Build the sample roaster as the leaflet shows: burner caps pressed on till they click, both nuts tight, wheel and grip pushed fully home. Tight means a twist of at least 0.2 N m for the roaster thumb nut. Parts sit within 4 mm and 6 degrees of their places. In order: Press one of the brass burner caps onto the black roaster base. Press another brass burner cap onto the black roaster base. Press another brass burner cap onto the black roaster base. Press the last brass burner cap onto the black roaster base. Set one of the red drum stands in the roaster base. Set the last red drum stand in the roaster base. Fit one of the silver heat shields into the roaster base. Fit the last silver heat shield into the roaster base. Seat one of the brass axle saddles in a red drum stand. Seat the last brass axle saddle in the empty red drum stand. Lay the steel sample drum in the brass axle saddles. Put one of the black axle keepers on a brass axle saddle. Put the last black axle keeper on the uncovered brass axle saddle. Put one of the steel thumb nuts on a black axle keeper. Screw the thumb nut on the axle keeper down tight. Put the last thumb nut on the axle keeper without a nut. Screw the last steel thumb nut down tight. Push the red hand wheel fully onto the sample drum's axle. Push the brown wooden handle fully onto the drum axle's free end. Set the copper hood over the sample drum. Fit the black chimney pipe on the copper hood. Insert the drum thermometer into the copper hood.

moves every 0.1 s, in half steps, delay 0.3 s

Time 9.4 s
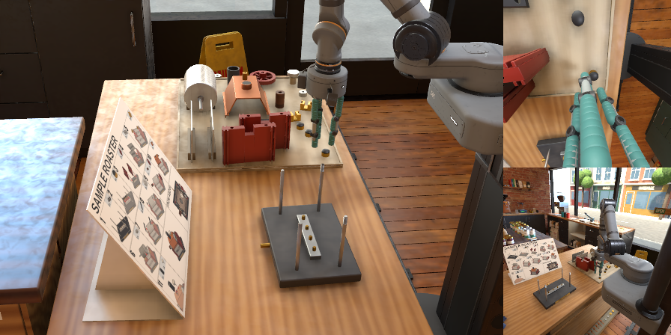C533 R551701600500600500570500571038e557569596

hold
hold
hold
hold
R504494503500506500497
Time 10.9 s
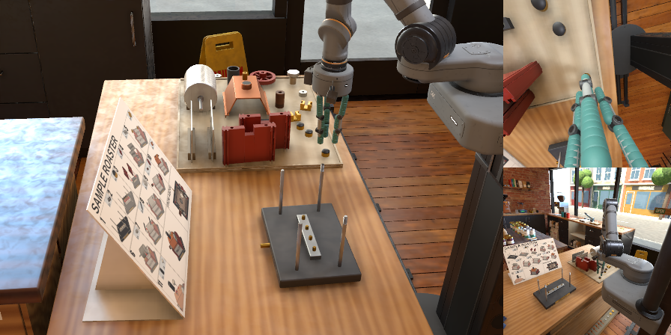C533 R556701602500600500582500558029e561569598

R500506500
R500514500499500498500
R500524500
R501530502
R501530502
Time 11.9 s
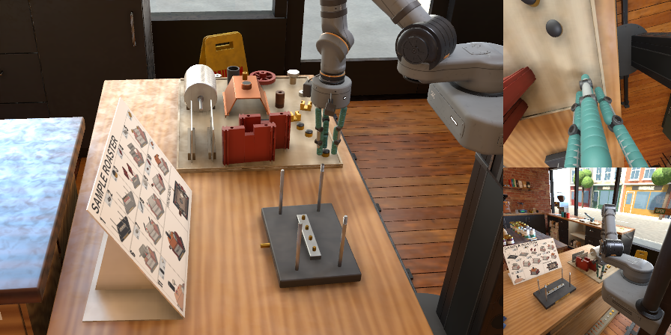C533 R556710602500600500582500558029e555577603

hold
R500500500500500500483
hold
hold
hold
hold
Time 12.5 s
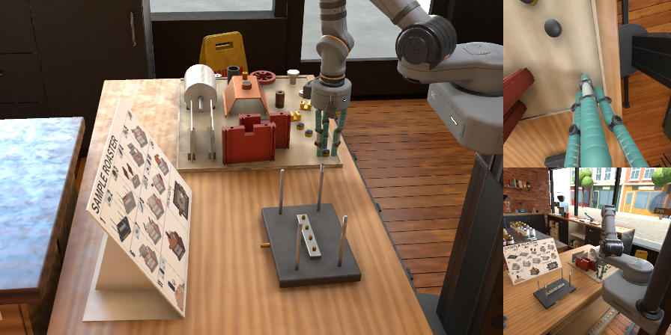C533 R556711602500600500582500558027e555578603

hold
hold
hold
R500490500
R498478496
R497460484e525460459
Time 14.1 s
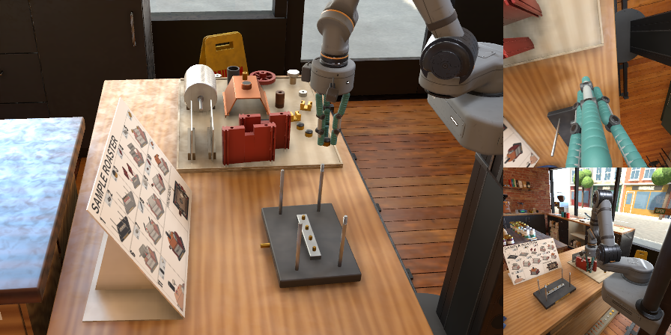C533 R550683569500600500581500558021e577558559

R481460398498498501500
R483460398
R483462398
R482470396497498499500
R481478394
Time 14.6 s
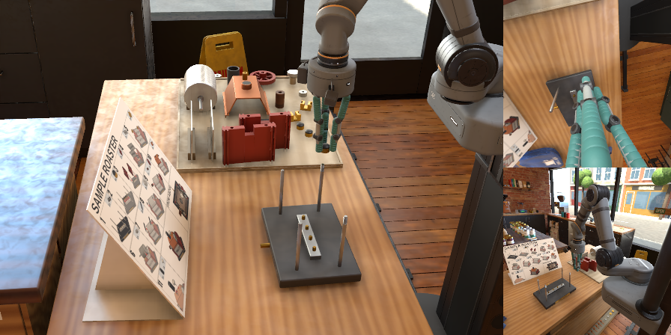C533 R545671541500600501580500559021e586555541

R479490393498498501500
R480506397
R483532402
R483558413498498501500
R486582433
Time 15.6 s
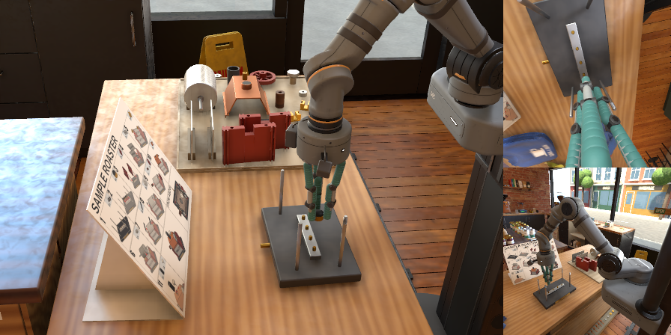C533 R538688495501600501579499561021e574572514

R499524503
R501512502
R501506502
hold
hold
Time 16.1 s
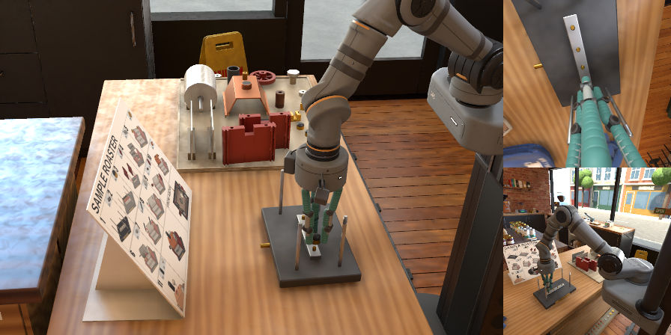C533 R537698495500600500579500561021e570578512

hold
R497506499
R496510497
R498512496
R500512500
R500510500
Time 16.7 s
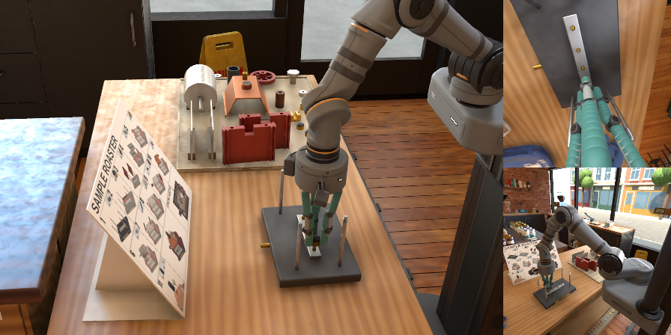C533 R537700495500600500579500561021e569579511

R500508500
R500508500
R500510500501500502500
R500510500
R500510500
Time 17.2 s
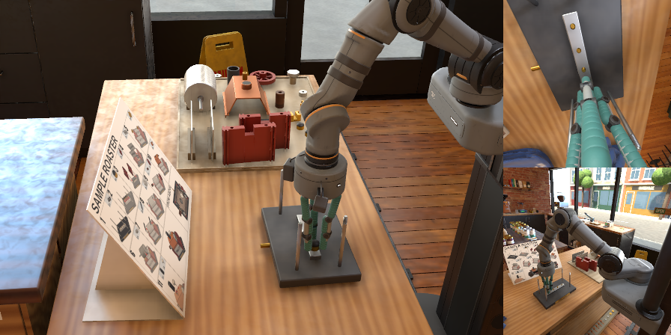C533 R537702495500600500579500561021e568581511

R498512501
R498514501
R498514501
hold
R498508501
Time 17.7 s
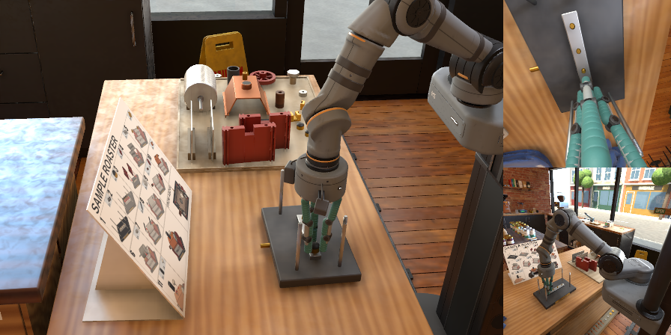C533 R537703495500600500579500561021e567582510

R498502501
R498498501
R498494501
hold
hold
R500500500
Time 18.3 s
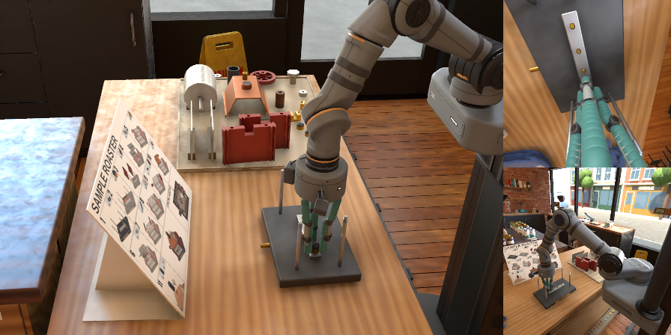C533 R537704495500600500579500561021e568582510

hold
hold
hold
R501500502500500500510
R501500502500500500508
hold
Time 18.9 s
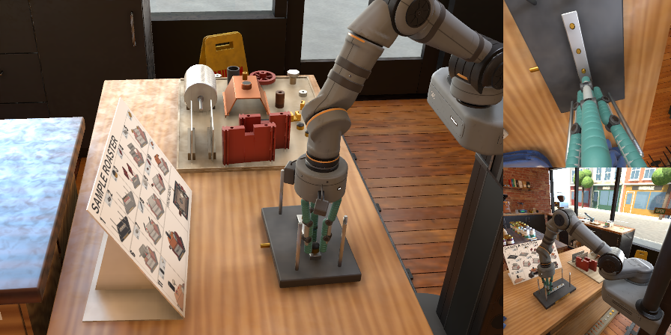C533 R537704495500600500579500561021e568582510

R500500500
R499496498
R499484498
R500468500
R501448502
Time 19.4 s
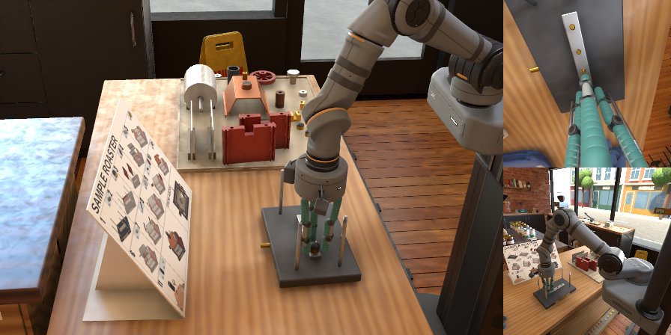C533 R537703495500600500579500561029e568582510

R499430507
R501412517
R504404531
R504410551
R504424569
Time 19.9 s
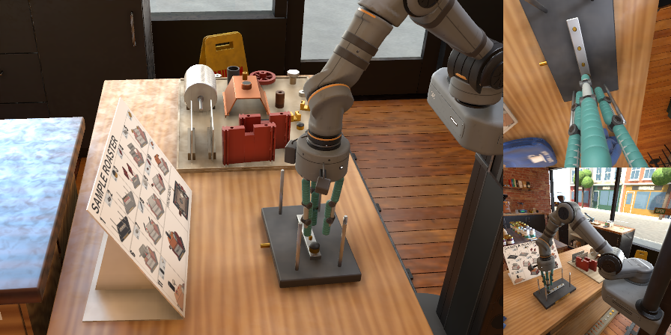C533 R537690496499600500579501561029e572574513

R505446586501502497500
R506466599501502497503
R508486607
R509500608501502497500
R508512607
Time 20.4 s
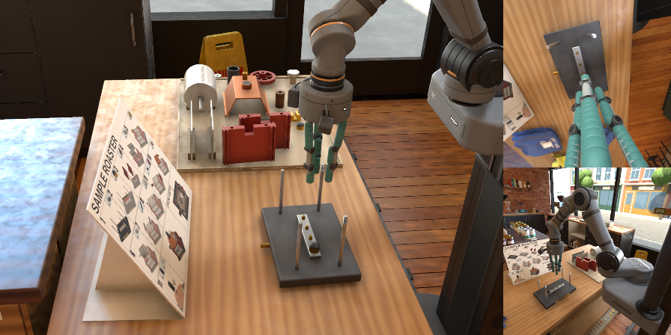C533 R538668516499600500579501561029e583558530

R507520605
R507526605
R506528603
R508530602502502499500
R508530602500502500503
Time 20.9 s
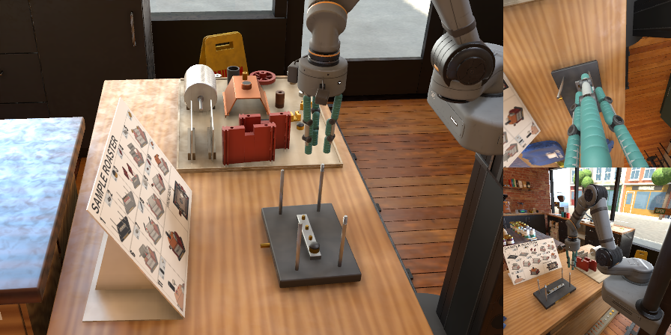C533 R541672546500600499580500560032e581556545

R508528602
R506528603
R506530603503502501500
R506530603e480520567
R508528602
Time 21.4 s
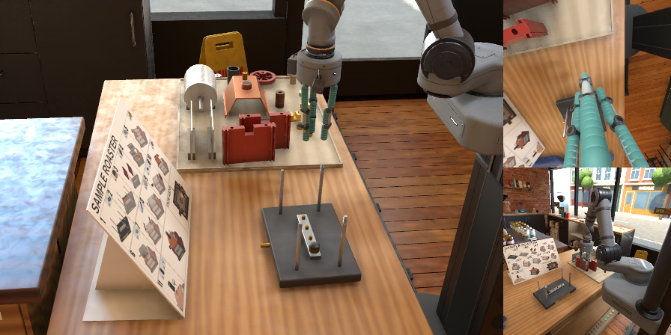C533 R543680574500600499580501560035e574558563

R508528602
R506530603502502499500
R506532603502502499503
R507534600
R508534593
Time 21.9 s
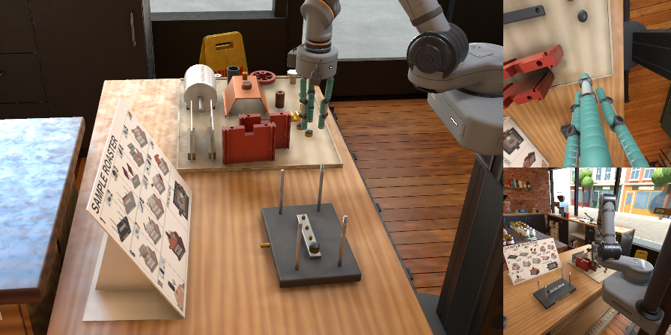C533 R545688603500600499581500558035e568564585

R507532581501502502500
R505528562
R503526539
R500522518
R498514505
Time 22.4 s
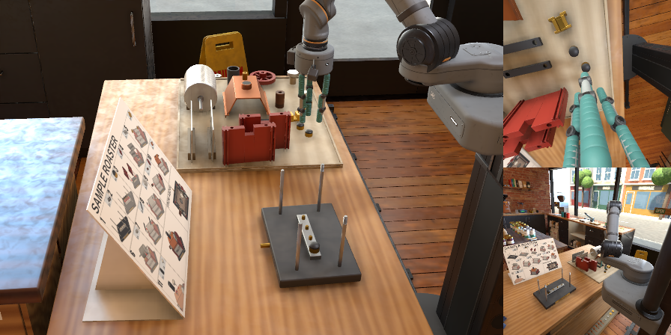C533 R547697625500600499582500558038e566571603

R500508500
R500504500
hold
R500500500
hold
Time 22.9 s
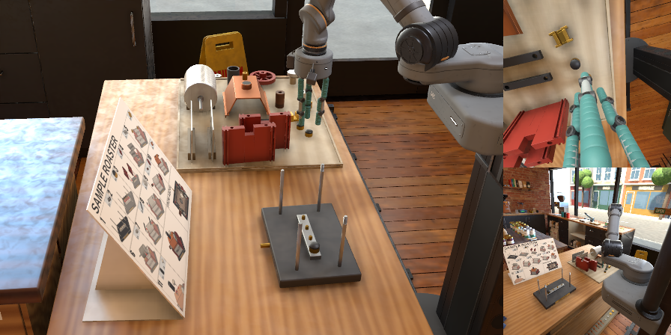C533 R547701629500600500582500558038e564575608

hold
R500506500
R503514501
R503524501
R503528501
R503530501
R500526500
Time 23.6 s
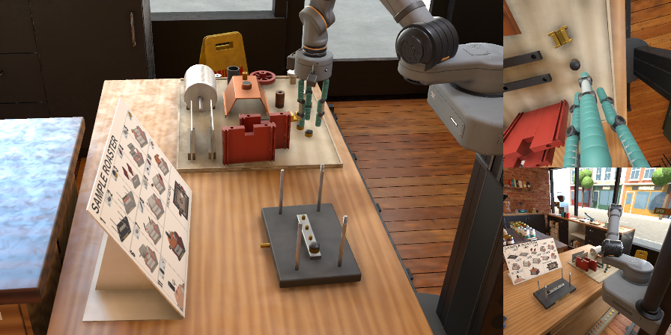C533 R547703629500600500582500558038e563577610

R500518500
R500512500
hold
hold
hold
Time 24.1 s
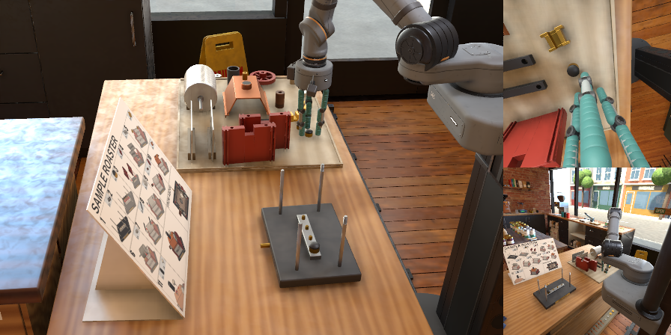C533 R547710629500600500582500558038e561582612

R500500500500500500474
hold
hold
hold
hold
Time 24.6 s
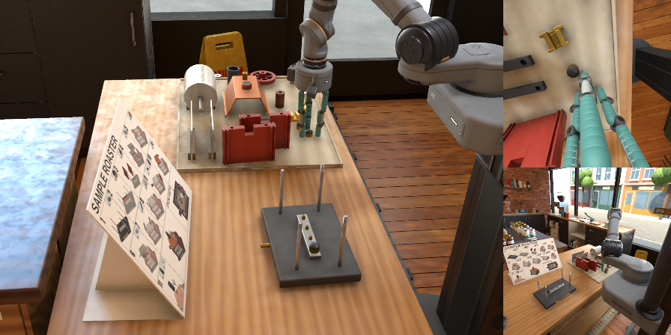C533 R547711629500600500582500558031e561582612

hold
hold
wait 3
R500490500
R499478498
R499456489
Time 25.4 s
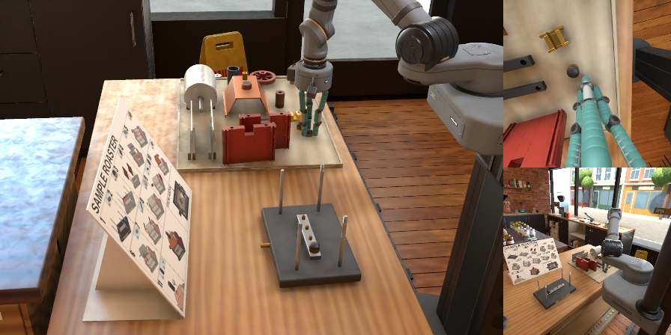C533 R547711629500600500582500558021e561582613

R499438474
R497428451
R495430427499498498500
R492440411
R492450402
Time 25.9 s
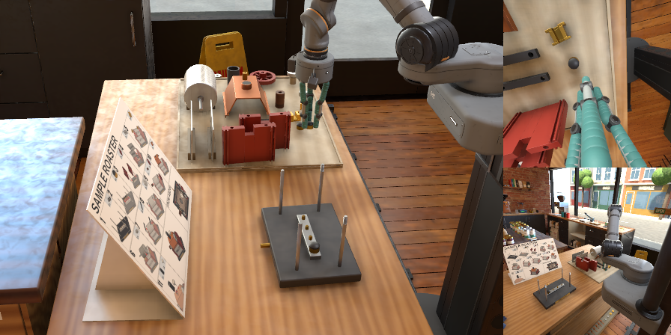C533 R547699625499600500582501558021e566571603

R492458398
R491464396
R490470394499498498500
R490474394
R490476394
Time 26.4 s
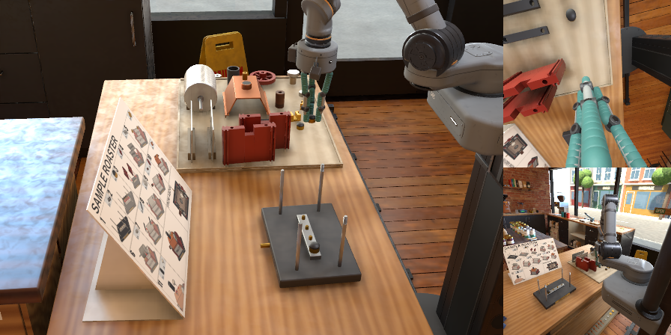C533 R545684600500600501581500558021e571560578

R490476394
R490476394497498499500
R489476392
R489478392
R490480394
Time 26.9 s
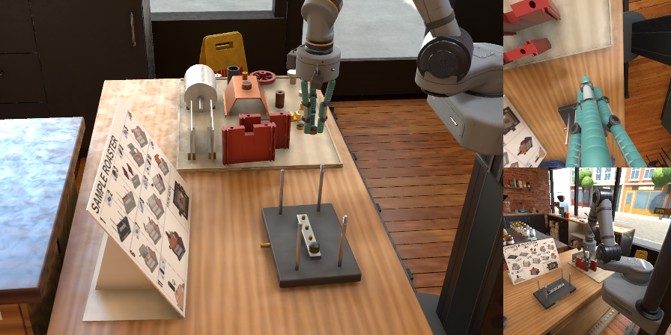C533 R542677570500600501581499559021e577557557

R489482392500498500500
R489486392
R491494392498498501500
R491504392
R490520394
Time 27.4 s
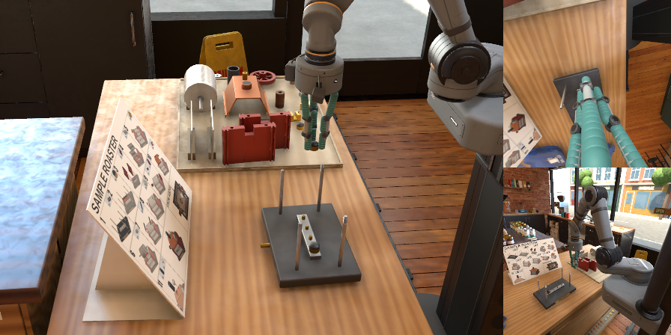C533 R539671540501600501580499560021e581557541

R489536401
R491558416498498501500
R493576433
R496582458
R498574481
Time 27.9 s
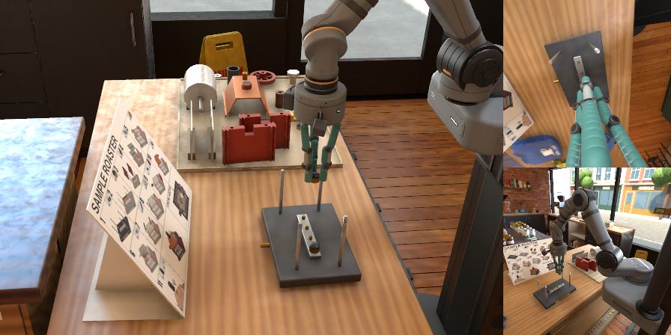C533 R537677512501600501579499561021e575565524

R498556496
R499538503
R499522503
R498512501
R500506500
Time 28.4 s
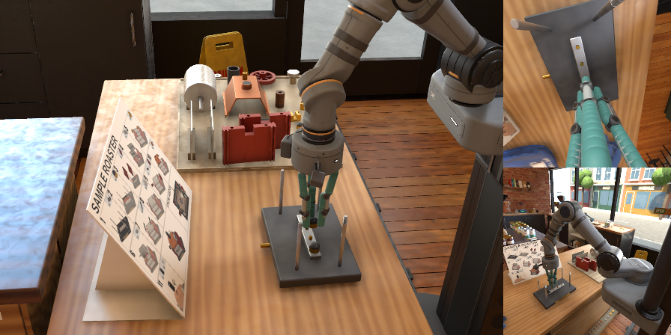C533 R536695503501600500579499561021e568574518

R501502502
hold
hold
hold
R498508501501500502500
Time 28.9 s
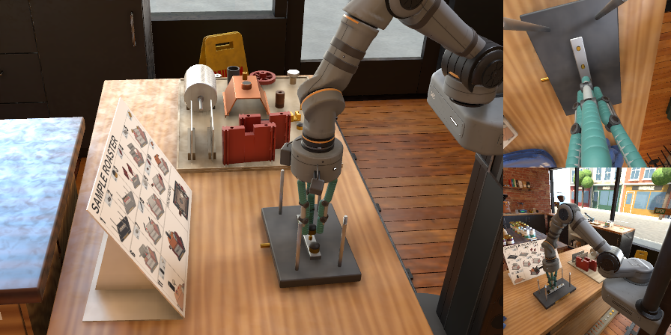C533 R536698503501600500579500561021e567576517

R498514501
R498514501
R500510500
R500510500
R500510500
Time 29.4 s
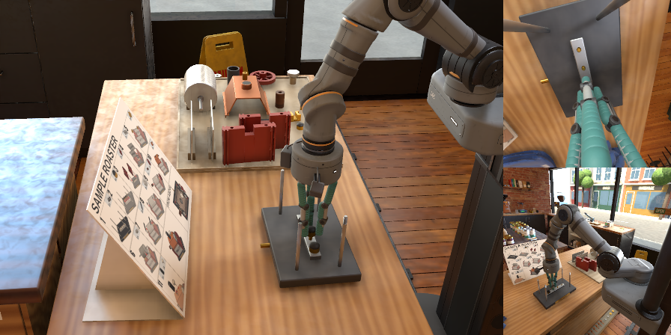C533 R536700503500600500579500561021e566578517

R500510500
R500510500
R500510500
R500510500
R498512501
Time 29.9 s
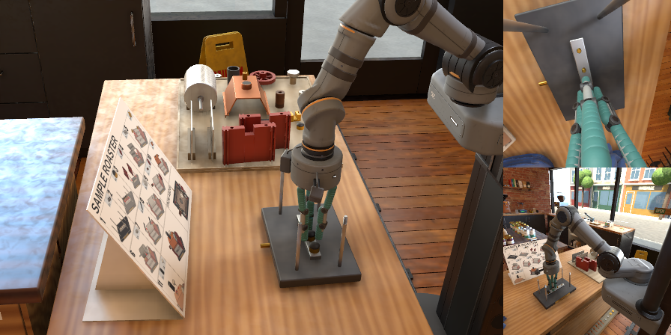C533 R536703503500600500579500561021e565580516

R498514501e501514497
hold
hold
R498508501
R498502501
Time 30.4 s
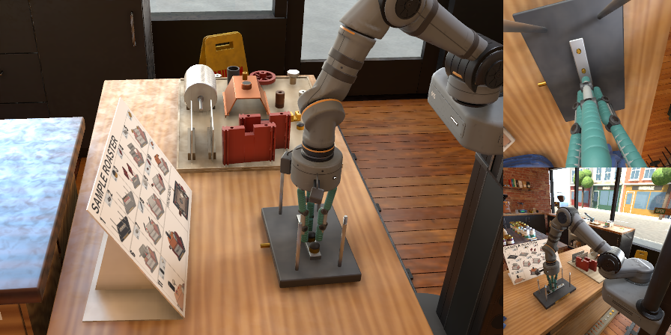C533 R536704503500600500579500561021e565581516

R498498501
R498494501
hold
hold
R500500500
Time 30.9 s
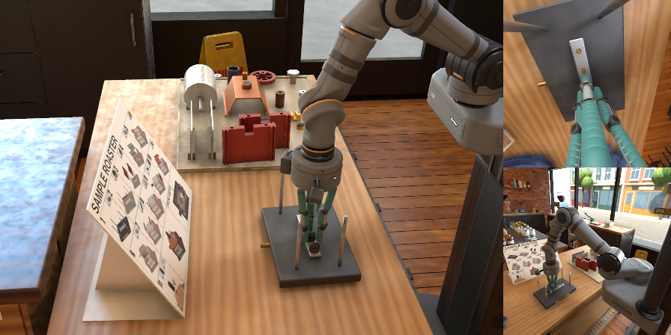C533 R536704503500600500579500561021e565580516

hold
hold
hold
R501500502500500500510
R501500502500500500508
R500500500
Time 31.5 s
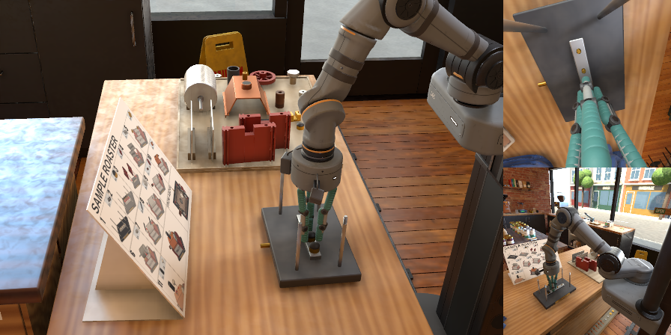C533 R536704503500600500579500561021e565580516

hold
R500496500
R500484500
R498468501
R499448503
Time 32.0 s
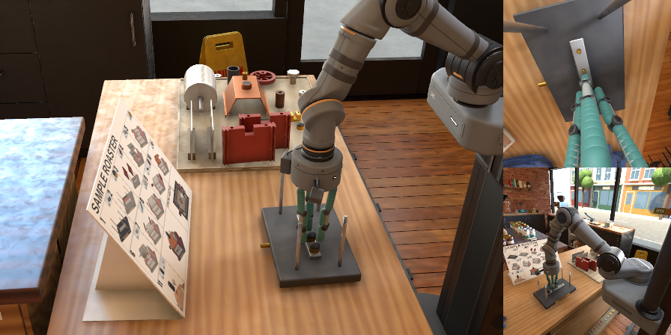C533 R536703504500600500579500561029e566580516

R501430513
R503414530
R503412549
R504422571
R503438587501502497503
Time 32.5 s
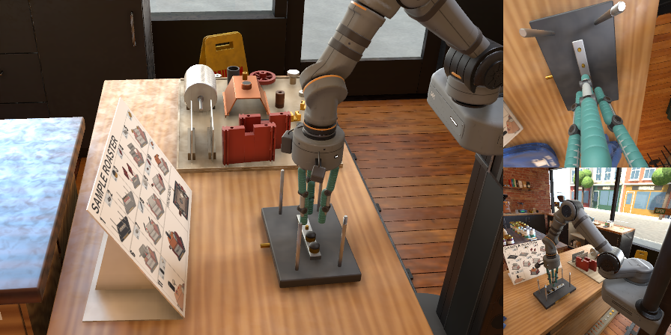C533 R536690506499600500579501561029e570572519

R502454598
R504470607
R505482610
R505490610502502499500
R505498610
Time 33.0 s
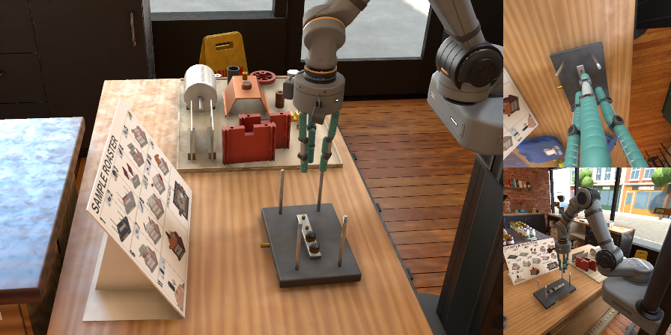C533 R537671531499600500579501561032e580558537

R505502610
R503504611
R503506611500502500503
R505506610
R505506610
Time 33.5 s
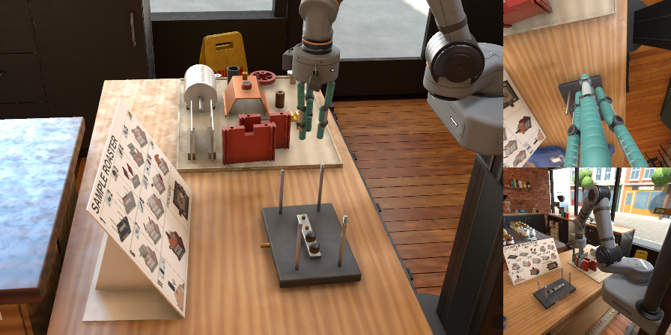C533 R538670561499600500580500560032e580555554

R505506610502502499500
R505506610
R504508608
R504512608
R504518608
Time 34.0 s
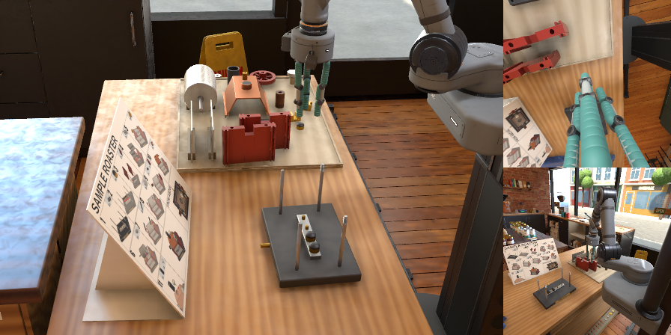C533 R540672589500600500581500559035e577556568

R504524607501502502503
R503532605e482532575
R505544599
R504560589
R501570572
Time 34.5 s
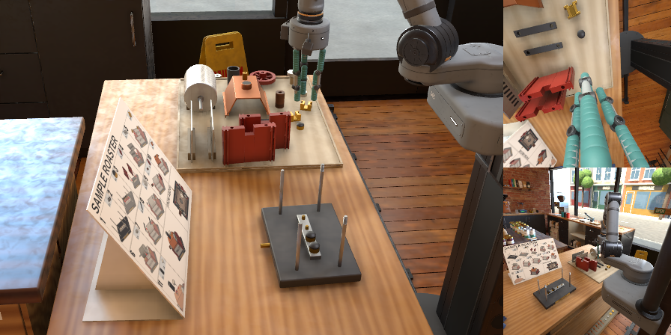C533 R541677619500600499581501558038e572560589

R501572548503502501500
R500564524
R500548509503500501500
R500532500
R499518498
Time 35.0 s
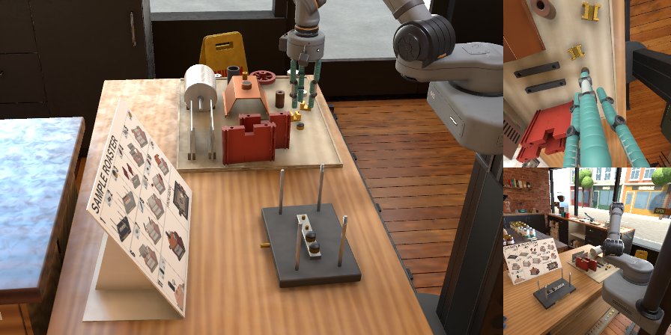C533 R542696639500600499582500558038e564575612

R499510498
hold
R500502500
hold
hold
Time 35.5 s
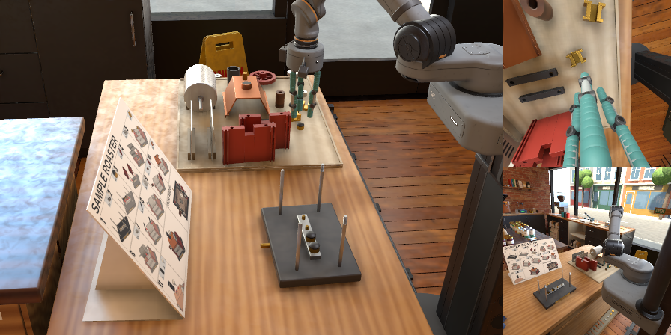C533 R542701639500600500582500558038e563578614

R500506500
R500514500
R500524500
R500530500
R500530500
R500526500
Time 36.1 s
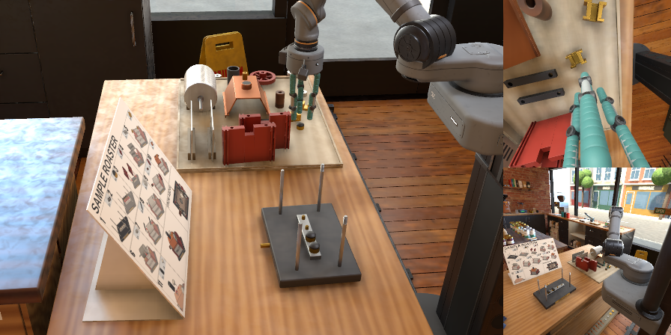C533 R542704639500600500582500558038e562581615

R500520500
R500512500
hold
hold
R500500500
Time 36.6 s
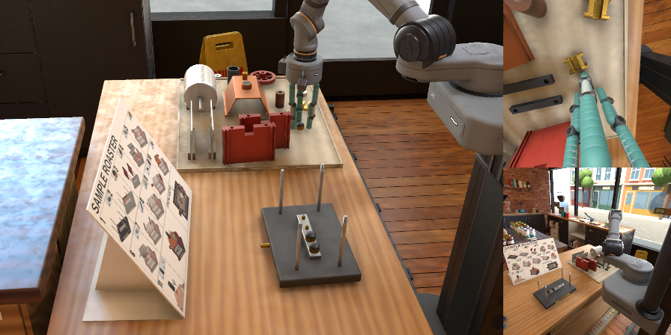C533 R542710639500600500582500558038e560585617

R500500500500500500474
hold
hold
hold
hold
hold
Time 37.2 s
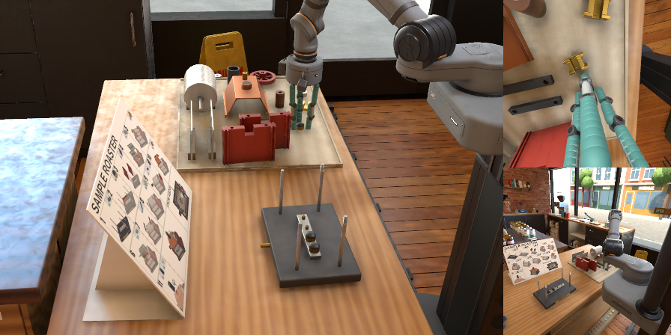C533 R542711639500600500582500558026e560585617

hold
hold
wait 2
R500492500
R500478500
R499458494
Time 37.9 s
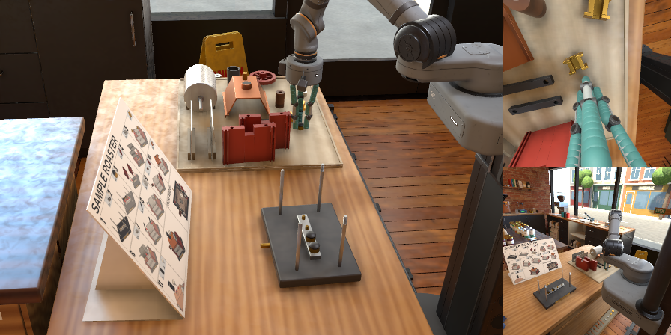C533 R542711639500600500582500558021e560585617

R499438485
R497424466
R497420446
R497428427
R495438414
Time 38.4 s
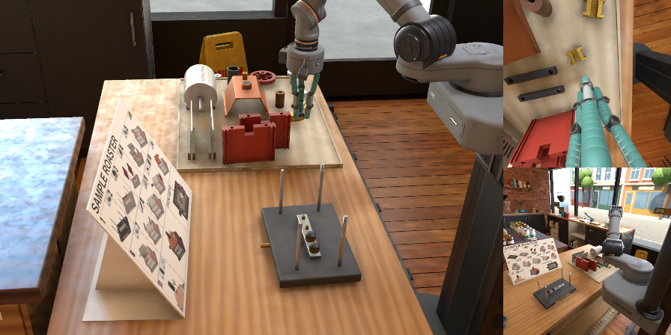C533 R541697636499600501582500558021e564575610

R494450408498498496500
R494460403
R495468399
R495472399
R494476397500498500500
